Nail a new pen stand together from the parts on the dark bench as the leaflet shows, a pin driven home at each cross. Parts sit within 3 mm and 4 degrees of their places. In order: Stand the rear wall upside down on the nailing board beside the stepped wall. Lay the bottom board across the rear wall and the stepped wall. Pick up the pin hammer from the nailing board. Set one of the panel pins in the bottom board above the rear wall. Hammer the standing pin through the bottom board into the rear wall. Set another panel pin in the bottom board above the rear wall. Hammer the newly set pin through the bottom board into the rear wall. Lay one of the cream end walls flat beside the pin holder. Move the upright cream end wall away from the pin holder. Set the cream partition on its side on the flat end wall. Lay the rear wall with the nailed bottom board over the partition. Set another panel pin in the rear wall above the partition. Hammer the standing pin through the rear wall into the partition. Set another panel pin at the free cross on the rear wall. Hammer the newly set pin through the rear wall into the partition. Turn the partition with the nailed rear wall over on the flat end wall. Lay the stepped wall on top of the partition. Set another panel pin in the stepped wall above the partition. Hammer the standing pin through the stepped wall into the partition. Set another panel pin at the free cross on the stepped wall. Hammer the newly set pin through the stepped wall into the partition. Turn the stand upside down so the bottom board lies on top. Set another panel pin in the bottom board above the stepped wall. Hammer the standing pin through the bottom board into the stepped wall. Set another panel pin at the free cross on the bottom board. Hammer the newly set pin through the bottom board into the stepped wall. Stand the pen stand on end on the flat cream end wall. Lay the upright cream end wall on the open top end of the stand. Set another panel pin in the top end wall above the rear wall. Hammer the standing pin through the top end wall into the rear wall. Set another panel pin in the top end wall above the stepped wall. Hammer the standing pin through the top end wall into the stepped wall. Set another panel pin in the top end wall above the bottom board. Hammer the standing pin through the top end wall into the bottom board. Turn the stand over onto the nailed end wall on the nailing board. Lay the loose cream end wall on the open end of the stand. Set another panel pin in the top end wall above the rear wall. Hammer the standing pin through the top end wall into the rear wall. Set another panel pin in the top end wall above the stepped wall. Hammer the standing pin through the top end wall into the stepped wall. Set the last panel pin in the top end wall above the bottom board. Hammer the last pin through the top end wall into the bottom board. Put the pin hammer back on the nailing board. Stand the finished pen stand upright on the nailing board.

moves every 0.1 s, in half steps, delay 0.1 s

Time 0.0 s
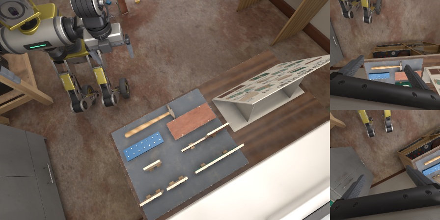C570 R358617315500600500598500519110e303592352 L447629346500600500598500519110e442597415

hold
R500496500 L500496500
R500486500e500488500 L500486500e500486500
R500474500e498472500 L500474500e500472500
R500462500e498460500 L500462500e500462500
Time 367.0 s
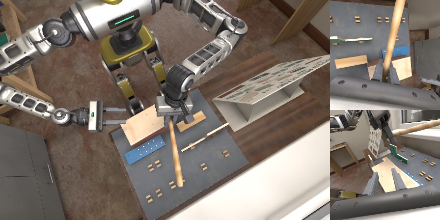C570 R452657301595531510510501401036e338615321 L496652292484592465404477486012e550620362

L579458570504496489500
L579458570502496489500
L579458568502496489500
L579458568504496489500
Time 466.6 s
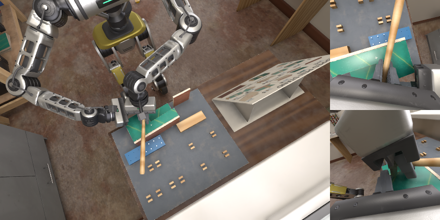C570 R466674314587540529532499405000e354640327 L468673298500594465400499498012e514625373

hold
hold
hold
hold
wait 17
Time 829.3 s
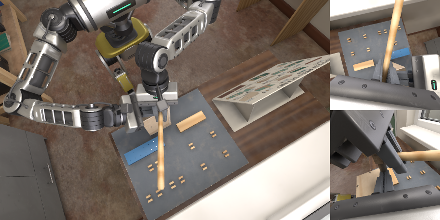C570 R488638300584547528532499405001e374626302 L490632289503592461400502498012e525599370

L499494494
L506576501
L504526499
L496434501
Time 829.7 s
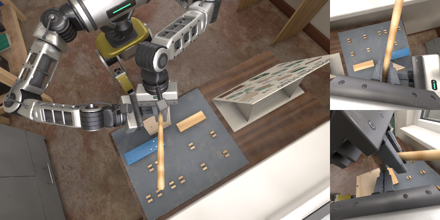C570 R488638300584546528532500405001e373626302 L490632289503592460400502498012e525599370

L493440495
L496492503
L502542500
L504546497
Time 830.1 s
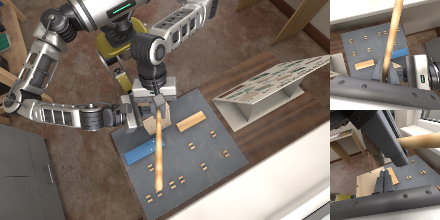C570 R488638299584546528532500405001e373626302 L489627289504592460400504498012e523595370

L502532500
L502520502
L502516500
hold
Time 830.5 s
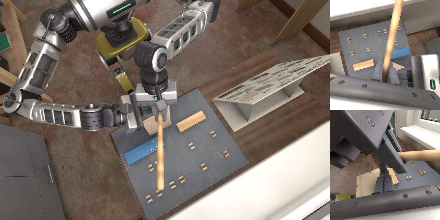C570 R488638300584546528532500405001e373626302 L489632289504592460400503498012e525599370

hold
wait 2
L500492500
L500470500
L498450500
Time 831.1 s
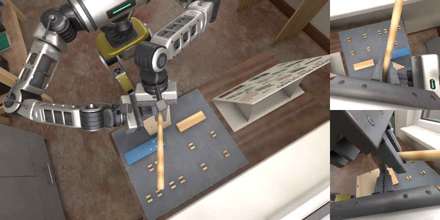C570 R488638299584546528532500405001e373626302 L489631289504592461400503498012e524598370

L498450502
L498470502
hold
L500498500
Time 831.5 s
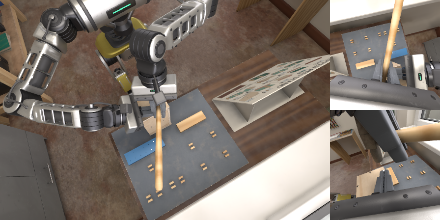C570 R488638299584546528532500405001e373626302 L489623289504592460400503498012e523594370

hold
L500502500
L502518498
L505534497
L505542497
L504540499
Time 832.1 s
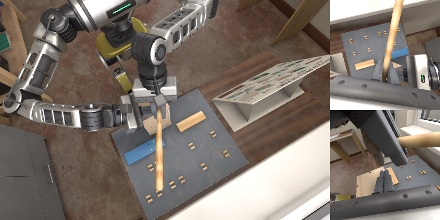C570 R488638299584546528532500405001e373626302 L489626289504592460400503498012e523596370

L502530500
L502520500
hold
L502516498
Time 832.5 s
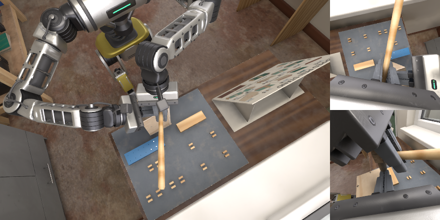C570 R488638300584546528532500405001e373626302 L490632289504592460400503498012e525599370

hold
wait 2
R500504498500500500511
hold
hold
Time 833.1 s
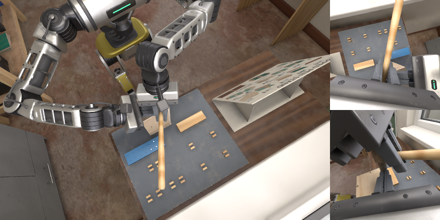C570 R488638299584546528531499405011e373626302 L490632289503592461400503498012e525599370

hold
hold
R500504500 L500506498
hold
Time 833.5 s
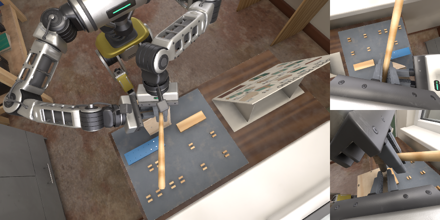C570 R488638299584546528532500405012e373626302 L490633289504592461400503498012e525599370

hold
hold
R500500498501500496500
R500496498502500491500
hold
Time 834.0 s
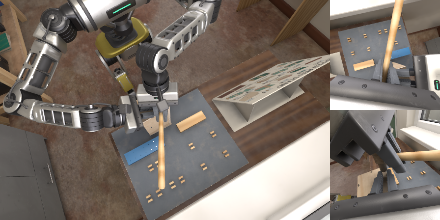C570 R488638299585544528532500405012e373627302 L490633289504592461400503498012e525599370

hold
hold
L500504498
L500502498
L500500498
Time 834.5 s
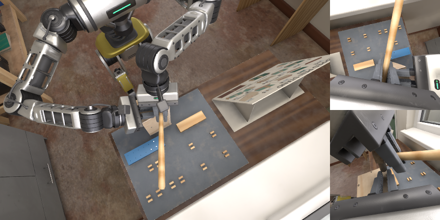C570 R488638299586543528531500405012e372627303 L490633289504592461400503498012e525599370

L500498500
L500496500
L500494500
R498500500 L500488500
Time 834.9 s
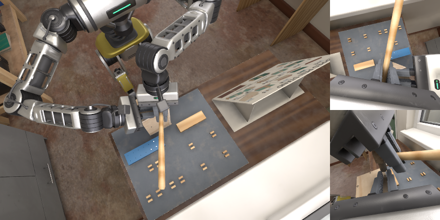C570 R488638299586543528531499405012e372627303 L490632289504592461400503498012e525599370

L500480502
L505468503
R500500500 L509456506
R498496498e500490498 L514444509
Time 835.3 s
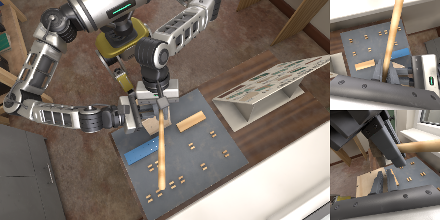C570 R488638299586542528531499405012e372627303 L491628289504592460400503498012e525597370

R493490497 L516436509
R479486488 L516444509
R467482480 L509458506
R463484477502500500500 L505478503
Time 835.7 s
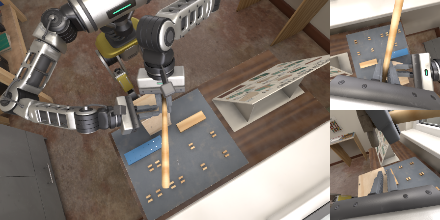C570 R485635297586542528531499405012e371625303 L494616291504592460400503498012e524591372

R468486482
R481492487
R493498495
hold
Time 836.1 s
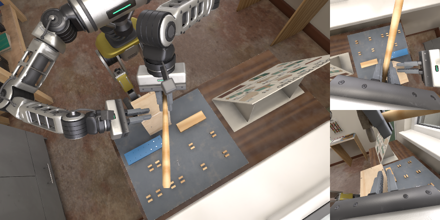C570 R479633294586542529532500405012e366624305 L494614291504592460400503498012e524590372

hold
R480500490 L502476502
R456500476 L508458509
R431500463 L523460534498496500500
R420500457 L546480558500490500500
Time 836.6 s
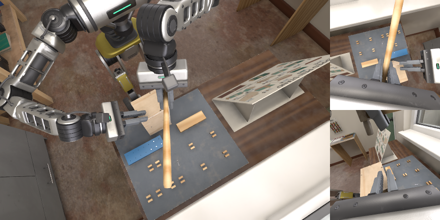C570 R475633292586542529531500405012e364624306 L495610292504592460400503498012e523587373

R431500463 L562500575500488500500
R450500473 L566518583500488500500
R475500487 L566528585502488500500
L566530585502488502500
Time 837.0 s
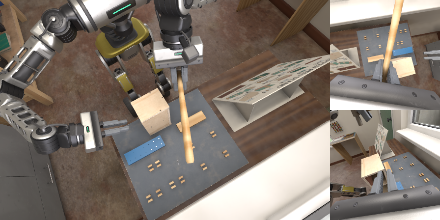C570 R461633284586542529531500405012e356623310 L506609306507591460401504490012e539588383

L566530583502488502500
L566530585502488502500
R500500500 L566528585502488500500
L566528585500488500500
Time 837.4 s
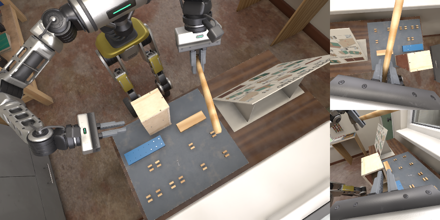C570 R460633283586542529532500405012e356622310 L520615324510591461402503482012e553594399

L566528583500488500500
L566528583502488502500
L563528581502488502500
L558526576502490500500
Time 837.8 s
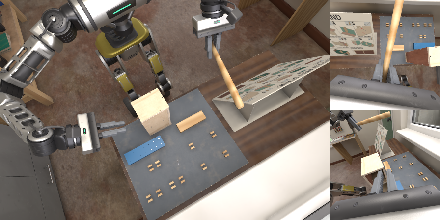C570 R460633283586542529532500405012e356622310 L534621342513591462404503473012e561600419

L545520560500492500500
L531514541500494500500
L516506519
L505500505502498500500
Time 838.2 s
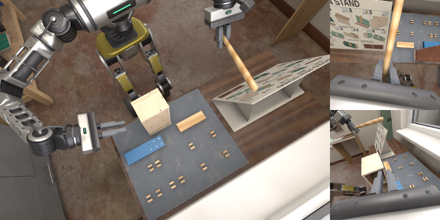C570 R460633283586542529532500405012e356622310 L544626355515591463406502467012e564605435

L500498500
hold
B501500501
B509500511
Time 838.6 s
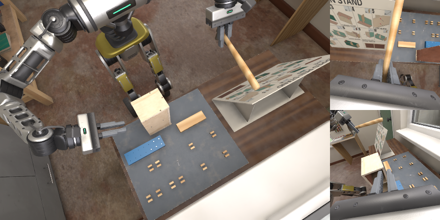C570 R460633283586542529532500405012e356622310 L544626355516592464406503466012e564605435

B524501527
L504502499 B537501542
R507504496 B541502546
R502502502500498500500 B534501538
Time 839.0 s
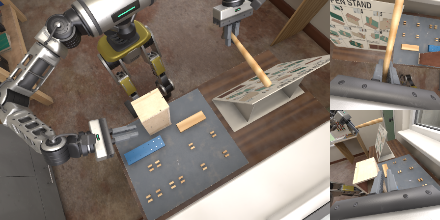C570 R474633278584542534538500407012e368622298 L553626356519592465408503460012e567605437

B518500520
R494496501
L494494501
hold
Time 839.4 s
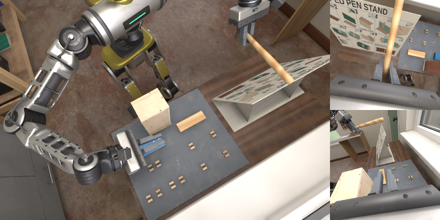C570 R489633274581542541546500411012e383623286 L563626357520592466412503453012e571605439

hold
L500500500
hold
hold
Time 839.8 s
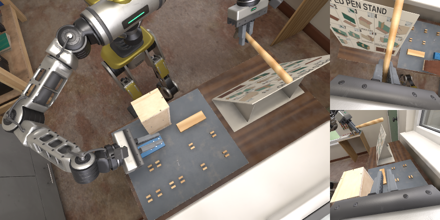C570 R488633274581542541545500411012e382622286 L562626357521592466411503454012e570605439

hold
R493514495491490504500
R483528489479476508500
R478542482470466512500
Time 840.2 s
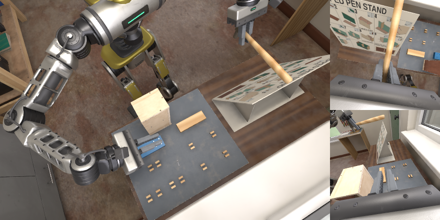C570 R487635273578545543550497413012e383623286 L562626357521592466411503454012e570605439

R473550479464460513500
R469556476460456516500
R468556474458456517500
R474556475460456516500
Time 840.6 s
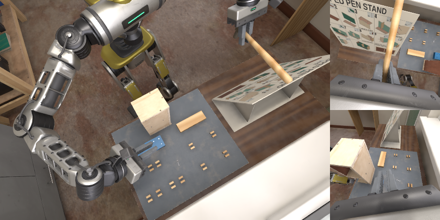C570 R481646269558565549574482435012e390624283 L562626357521592466411503454012e570605439

R483554475460456516500
R500554478460456516500
R521554482458456517500
R542552485458456517500
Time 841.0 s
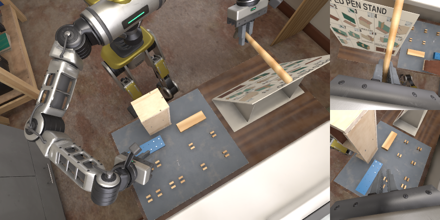C570 R479657263534584542592478469012e400624280 L562626357521592466411503454012e570605439

R556552487460456516500
R565552487460456516500
R567552488458456517500
R567556488460458514500
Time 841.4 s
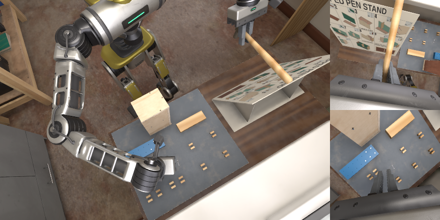C570 R492669261512597523599486507012e418624279 L562626357521592466411503454012e570605439

R563562487464460513500
R545578491473472509500
R525588495485486505500
R508578498494494501500
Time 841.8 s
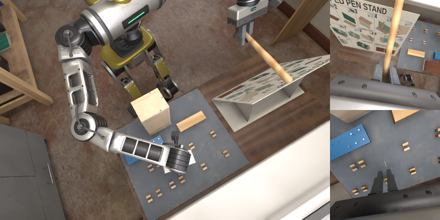C570 R503683259500600502594499533012e434626281 L562626357521592466411503454012e570605439

R502556500498498498500
R500528500
hold
hold
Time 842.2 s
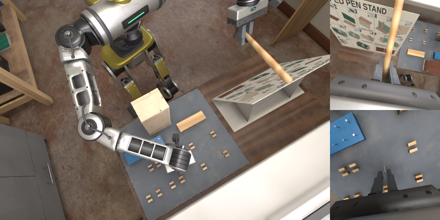C570 R503693258500600500594500535012e436631283 L562626357521592466411503454012e570605439

R500500500
R500502500
R498514500
R498526502
R498528502500498500500
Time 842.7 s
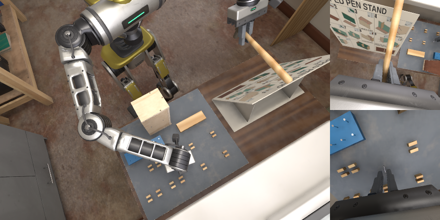C570 R503695258500600500594500534012e436632283 L562626357521592466411503454012e570605439

R498524502
R500518500
R500512500
R500506500
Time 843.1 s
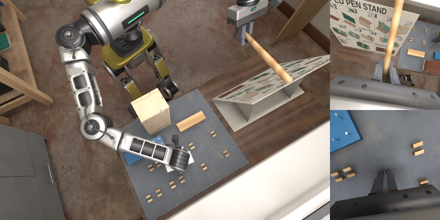C570 R503700259500600500594500535012e436634284 L562626357521592466411503454012e570605439

R498504500500500500488
hold
hold
hold
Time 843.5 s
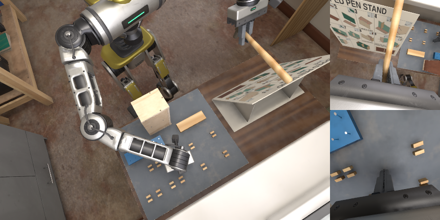C570 R503700259500600500594500535001e436634284 L562626357521592466411503454012e570605439

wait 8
R500498500
R500492500
R500480500
R500472500
R500468500
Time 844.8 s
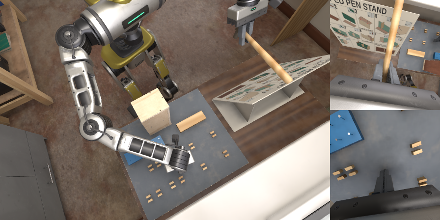C570 R503697259500600500594500535001e436633283 L562626357521592466411503454012e570605439

R500470500
R500480500
hold
hold
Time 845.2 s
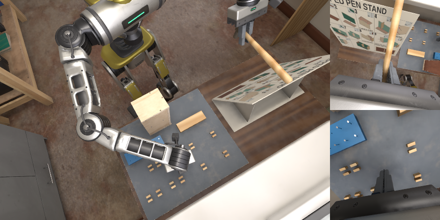C570 R503692259500600500594500535001e435631283 L562626357521592466411503454012e570605439

hold
R496476501502500500500
R490450502505504497500
R468436502518518490500
R444438507531530483500
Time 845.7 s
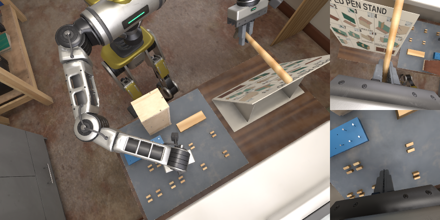C570 R502687259501600502594498534001e433629282 L562626357521592466411503454012e570605439

R428450506540538478500
R424460507544540475500
R422464508548542474500
R422464508548542474500
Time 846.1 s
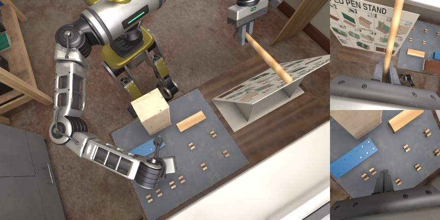C570 R489676260520595525597478506001e414628279 L562626357521592466411503454012e570605439

R424464505546542474500
R427466504546542474500
R432476506546542474500
R436488509546540474500
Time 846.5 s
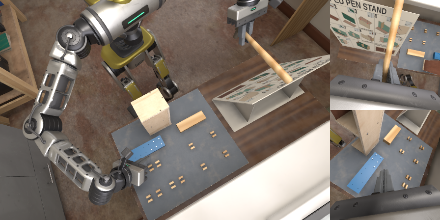C570 R473668261547576544587465467001e391629283 L562626357521592466411503454012e570605439

R445502511546540474500
R450512514548540474500
R451518512548542474500
R451520510546542474500
